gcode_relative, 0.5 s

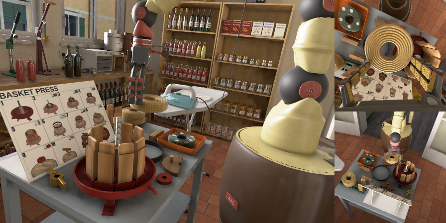R 462 -280 269, 0 -1 -100, 36 93 0, 123. Base. Camera 644 467 460, -36 -89 -29, -93 34 11

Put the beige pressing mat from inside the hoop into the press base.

G91 G1 X18.2 Y30.1 Z13.4 A0.3 B0.0 C-41.4 S113.7
